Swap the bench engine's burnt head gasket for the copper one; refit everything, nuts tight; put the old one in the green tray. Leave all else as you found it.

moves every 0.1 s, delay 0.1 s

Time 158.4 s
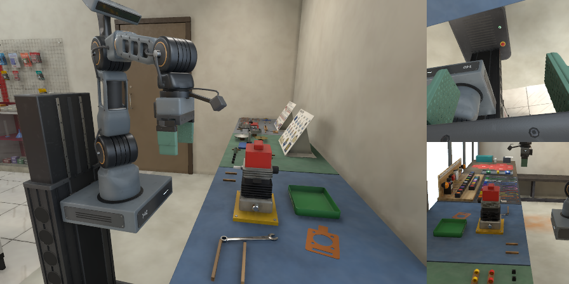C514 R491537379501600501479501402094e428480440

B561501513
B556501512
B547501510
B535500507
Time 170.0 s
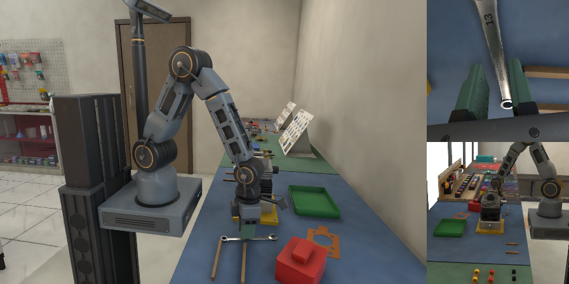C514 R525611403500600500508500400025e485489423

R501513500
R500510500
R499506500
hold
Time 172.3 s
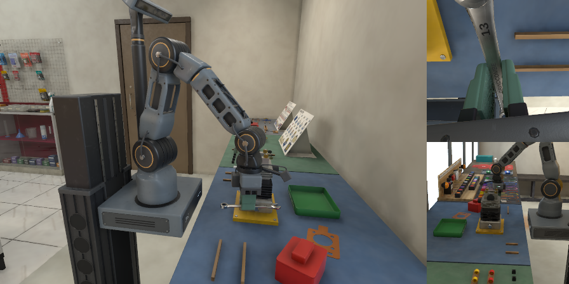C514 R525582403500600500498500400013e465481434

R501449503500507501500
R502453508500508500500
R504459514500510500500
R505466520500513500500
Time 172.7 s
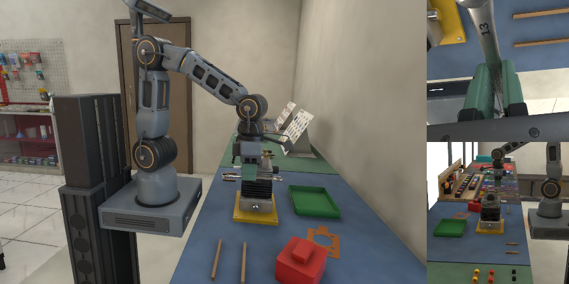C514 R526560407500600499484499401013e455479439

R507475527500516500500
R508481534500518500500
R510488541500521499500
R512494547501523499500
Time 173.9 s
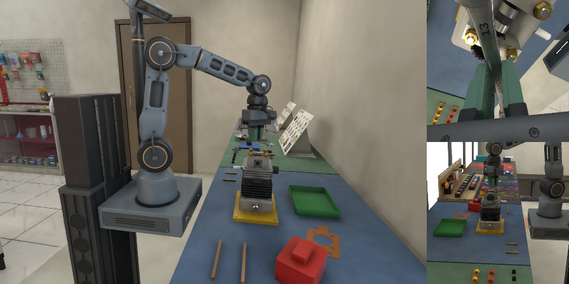C514 R541552467500600500407499465013e461480443

R512508547501526499500
R510514539501524499500
R507519523501515500500
R503521508
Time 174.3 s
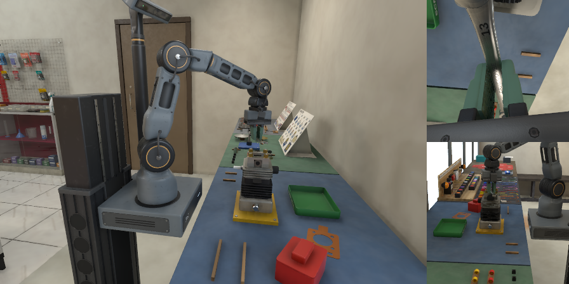C514 R544557480500600500400500491013e470482449

R501515500500501500500
hold
hold
hold
R499500497
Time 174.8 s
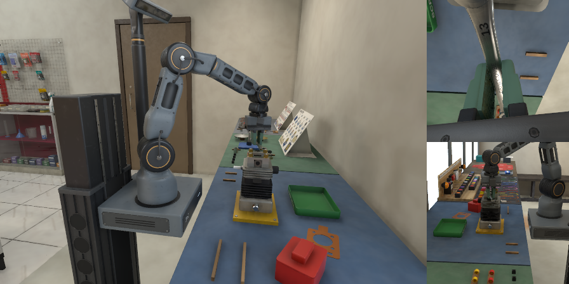C514 R544561480500600500400500492013e471482449

R499500494
R498500493500498500500
R498500495500497500500
R502500497500501500500
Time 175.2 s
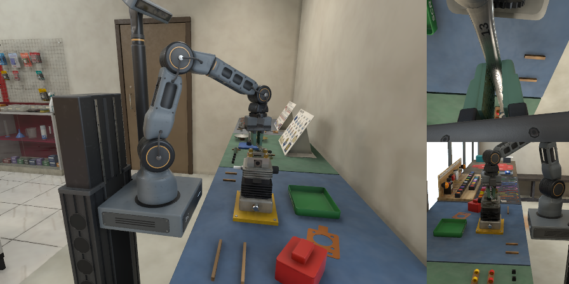C514 R544561478500600500401500489013e470482448

R506499497500506500500
R504500496500504500500
R500500496500499500500
hold
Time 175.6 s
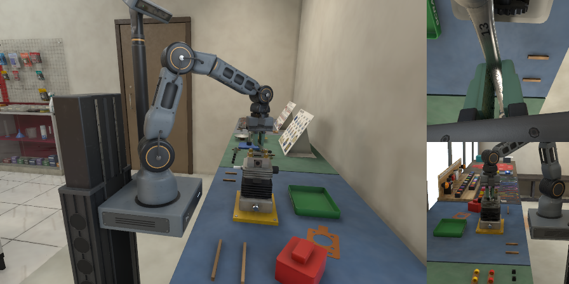C514 R545561477500600500400500493013e471482448

hold
hold
R500499498
R500499496500499500500
R496500496500493500500
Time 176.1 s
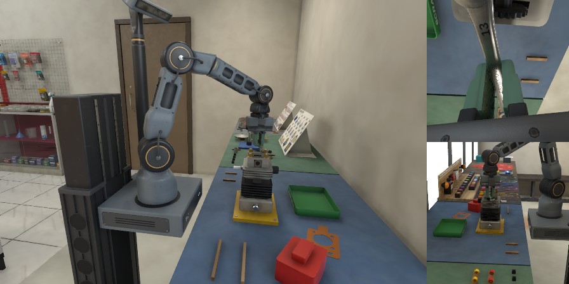C514 R545561476500600500400500492013e470482448

R490500497500486500500
R488500496500483500500
R487500495500482501500
R488500494499482500500
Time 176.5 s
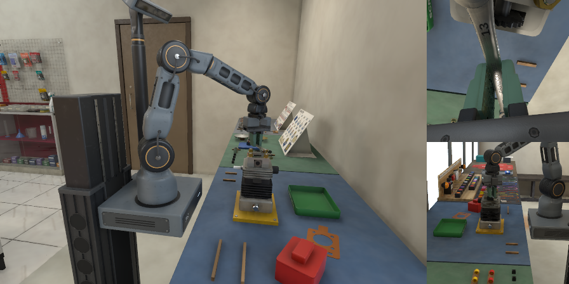C514 R541561475500600500405500469013e466481446

R488500493499482500500
R489499493500483501500
R490499492500483501500
R491500491499483500500
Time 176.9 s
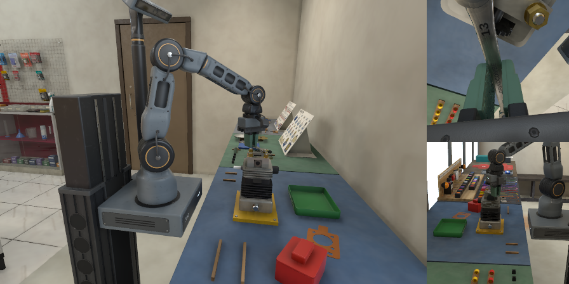C514 R536561472500600501416500445013e462480445

R491500490499483500500
R492500490499483500500
R493500490499484500500
R496500493499490500500
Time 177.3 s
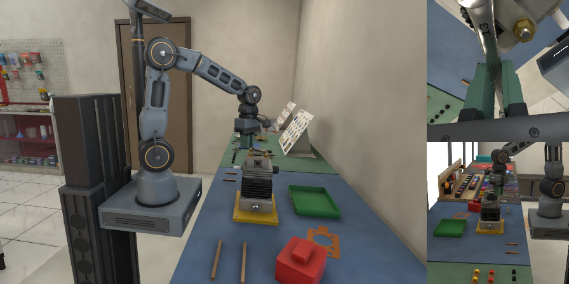C514 R532561469500600500430500428013e457479443

hold
hold
R501499499500500500500
hold
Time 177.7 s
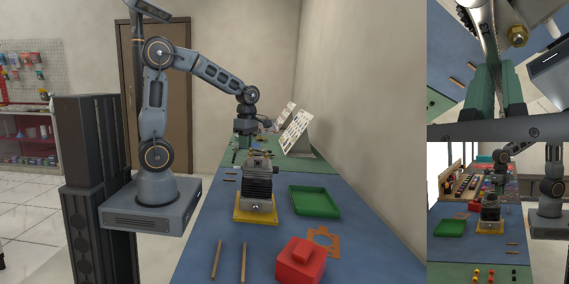C514 R531561468500600500435500424013e457479443

hold
R495500504500503500500
R489498508500505500500
R490490507
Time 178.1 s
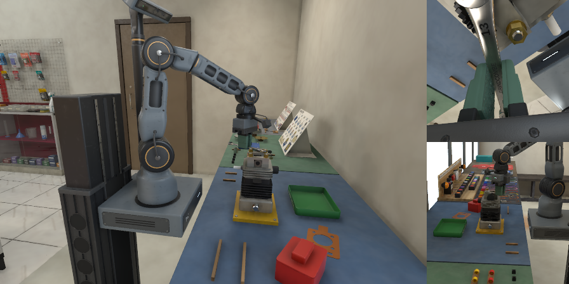C514 R528561470500600500432500426013e455479442

R494483501500500500500
R488486488500495500500
R476495477500490500500
R470499471500488500500
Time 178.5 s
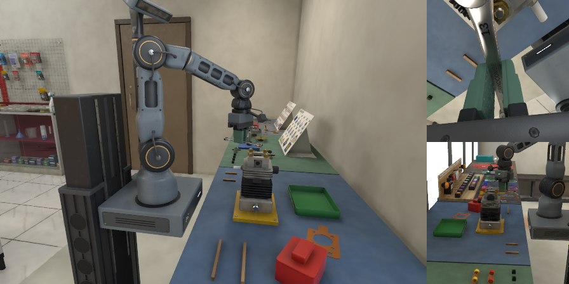C514 R521556464500600500440501420013e446479439

R470500471500487501500
R470500472499487501500
R472502473499488500500
R482509482499493500500
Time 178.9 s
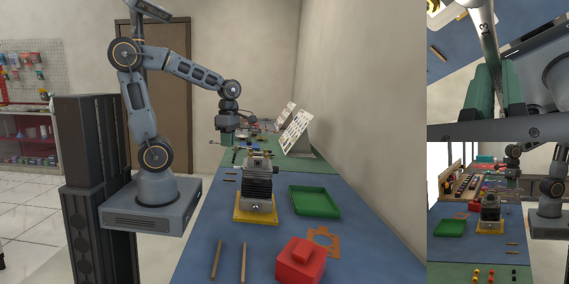C514 R510557453500600500454500411013e431482436

R494516494500497501500
R501513500
R501505500500500500500
hold
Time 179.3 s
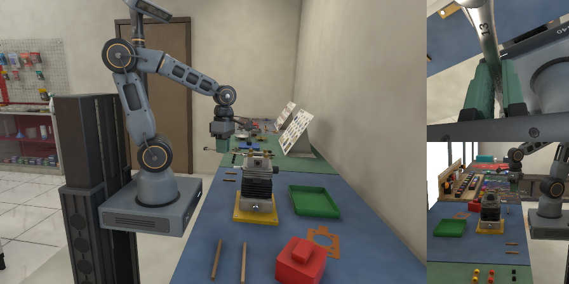C514 R509561452500600500456500410013e431482437

hold
R503500500
R505500499
R505500498500498500500
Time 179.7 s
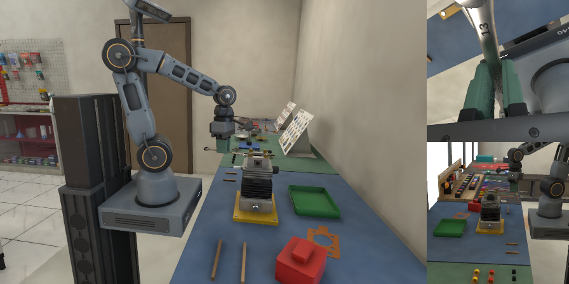C514 R510561452500600500456500410013e432482437

R504500497500497500500
R505500500500501500500
R505500504500506500500
R505499502500504500500
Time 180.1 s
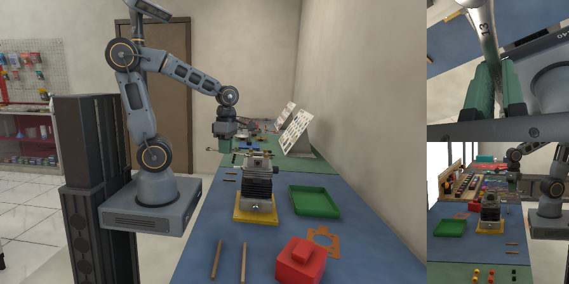C514 R512561452500600500454500411013e434481438

R504499498500499500500
R502500497500497499500
hold
hold
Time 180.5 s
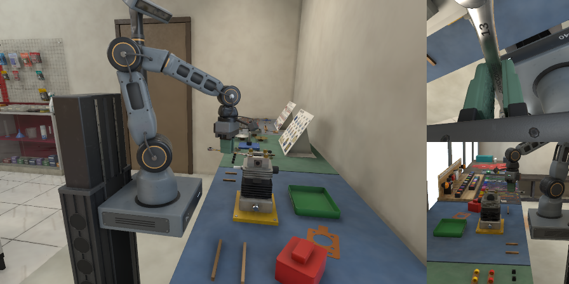C514 R513561451500600500456500410013e434481438

hold
R502499500
R503499499500499500500
R501500495500493500500
R499500490500487500500
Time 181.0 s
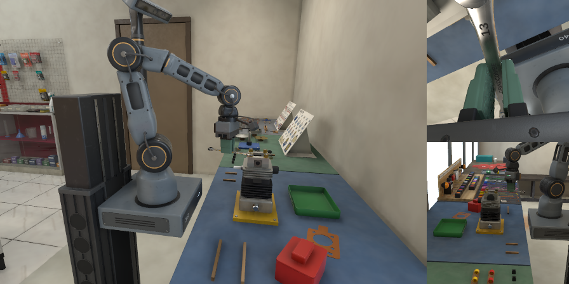C514 R513561451500600500459500409013e435481438

R498500488500484500500
R499500487500483500500
R500500487500482500500
R501500487499483500500
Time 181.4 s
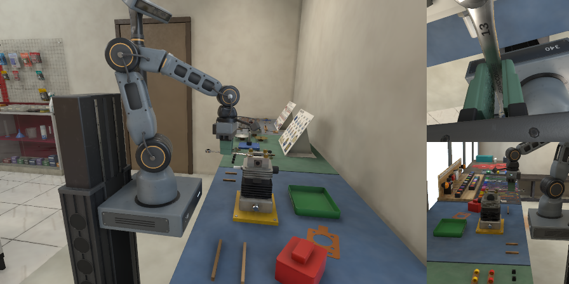C514 R512561446500600501483501401013e433481439

R502500487499483500500
R502500487500483500500
R503500488500483500500
R504500488499483500500
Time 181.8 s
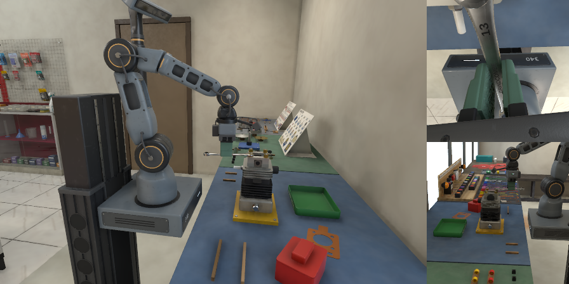C514 R512561440500600501508501400013e432481441

R505500488499483500500
R506500488500483500500
R507500489500484500500
R507500490500485500500
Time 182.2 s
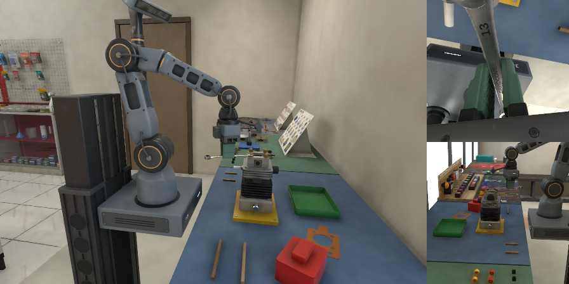C514 R513561436500600501530501404013e434481442

R506500494499490500500
hold
hold
R501501502500503500500
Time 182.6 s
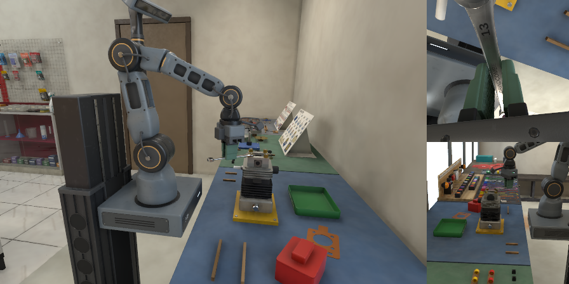C514 R514561433500600500540500409013e435481443

R498501503500504500500
R493501498500503500500
R488499493
R490490494
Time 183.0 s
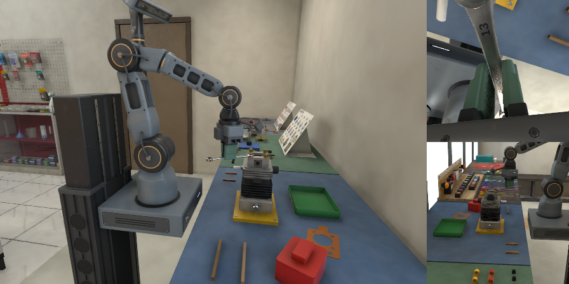C514 R512561433500600500537500407013e432482443

R496482501500503500500
R501486522500516500500
R502495542500529499500
R502500553500535499500
